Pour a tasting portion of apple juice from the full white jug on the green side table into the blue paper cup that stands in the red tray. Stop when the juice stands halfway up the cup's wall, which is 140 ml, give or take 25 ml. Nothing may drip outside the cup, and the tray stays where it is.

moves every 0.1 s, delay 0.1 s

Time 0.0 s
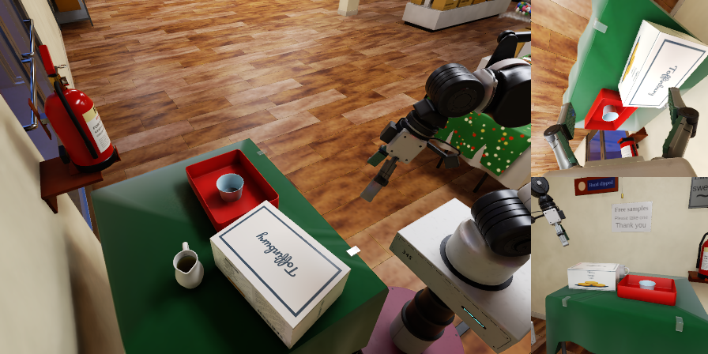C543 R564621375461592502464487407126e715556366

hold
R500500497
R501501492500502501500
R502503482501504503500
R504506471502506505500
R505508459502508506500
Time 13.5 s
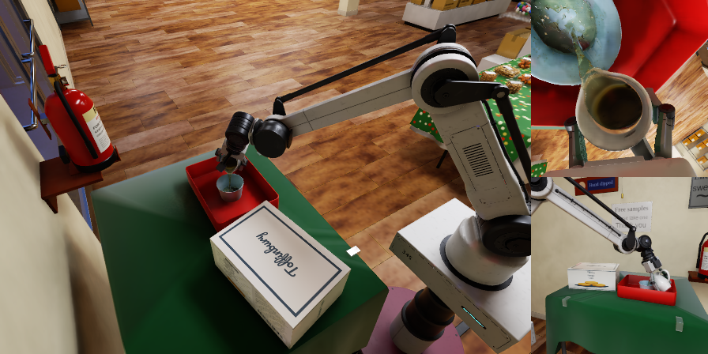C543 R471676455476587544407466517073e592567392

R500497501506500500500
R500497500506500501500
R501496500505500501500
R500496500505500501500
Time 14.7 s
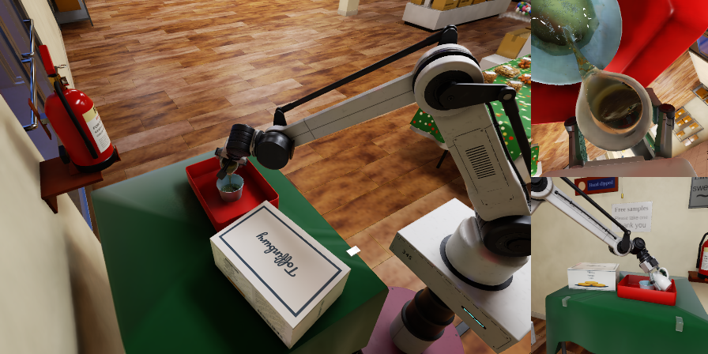C543 R471674455475577559408462510073e592567389

R500496500505501501500
R500496500505501501500
R500496499506500500500
R500495499506500500500
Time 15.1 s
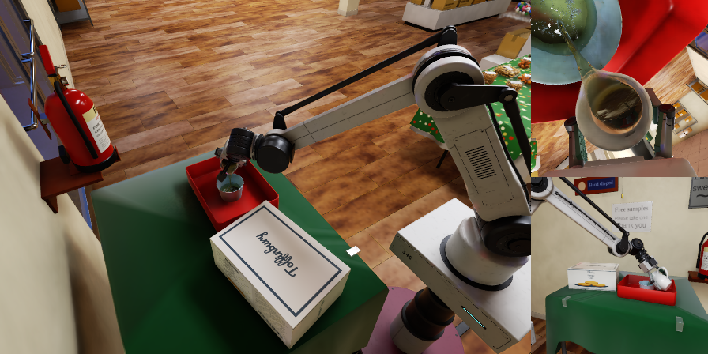C543 R471673455475573563408461508073e591567388

R500495499505500500500
R500496499505500501500
R501496500504500501500
R501497499503500500500
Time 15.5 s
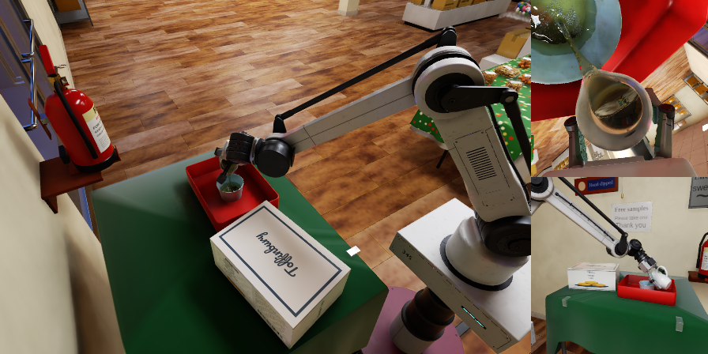C543 R471672455475569568408461506073e591567387

hold
R500500500499500500500
R500503501495500500500
R500507501488500499500
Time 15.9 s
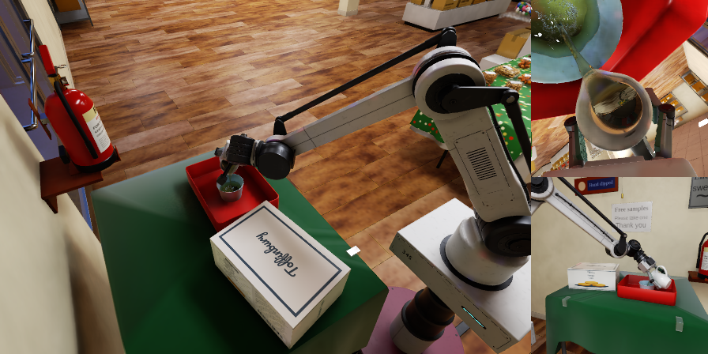C543 R471671455475567570408460505073e591567386

R500510501483500499500
R500511499479500498500
R500510498477500498500
R501507496476500498500
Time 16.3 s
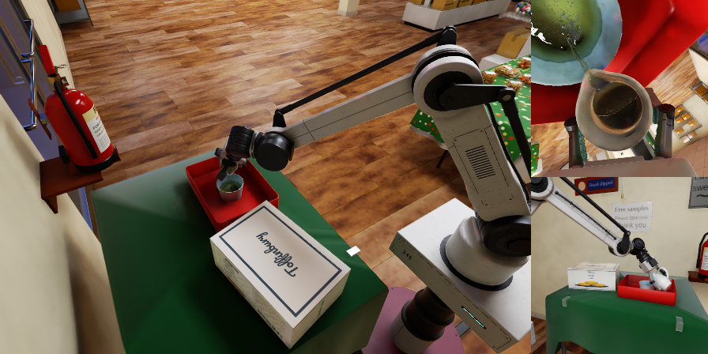C543 R471674455476578558408463511073e592567389

R501504495476500499500
R501501495476500499500
R500498494476500499500
R500495494476499498500
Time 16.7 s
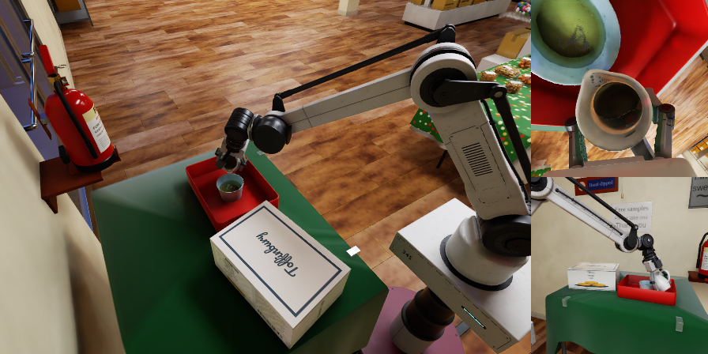C543 R471677454478591534407469521073e592568394

R501492494476499498500
R501489496476500498500
R501487499476500498500
R500484501477500498500
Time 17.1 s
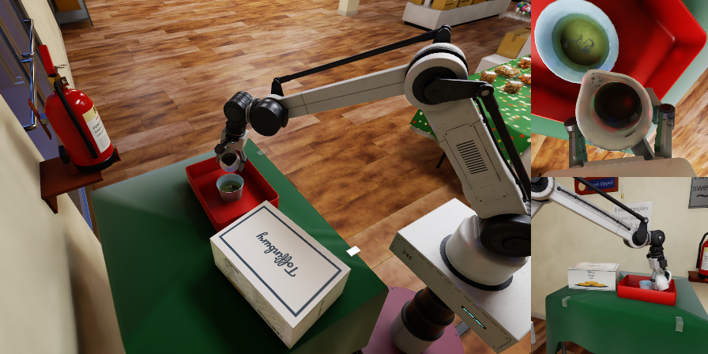C543 R471675452480598508406478528073e592570399

R500482503477500499500
R500482503479500499500
R500484502481500499500
R500490501486500499500
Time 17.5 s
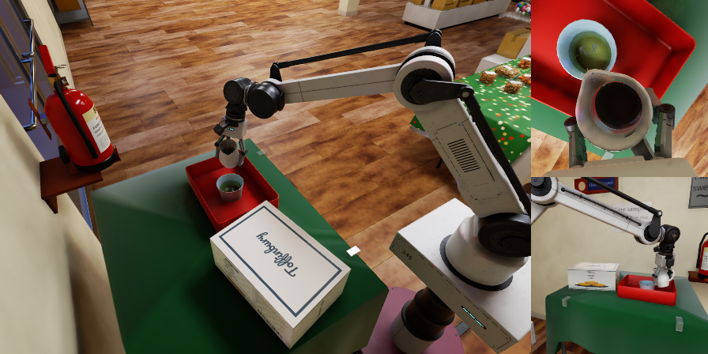C543 R471669453482597482406488532073e590574406

R500494500490500499500
hold
hold
R500499501
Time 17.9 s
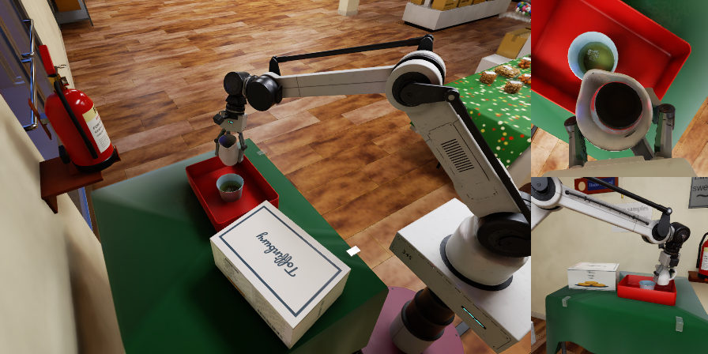C543 R471667453483593469406494533073e589578410

hold
hold
R498498496499500500500
R496497491498500500500
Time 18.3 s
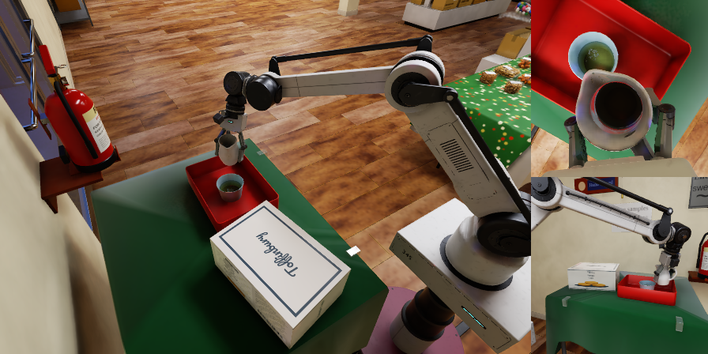C543 R471667453483593468406494533073e588578411

R492496481496499500500
R489494472495498500500
R485491459493498500500
R482490449491498499500
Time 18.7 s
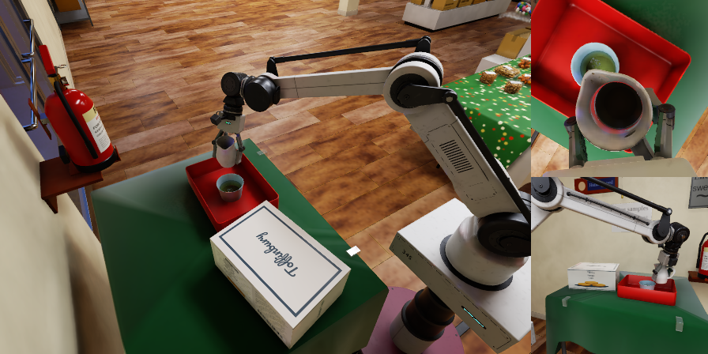C543 R469666448483592465406495533073e587578409

R479491442492497499500
R478494439494496499500
R477496436496496500500
R478497435498496500500
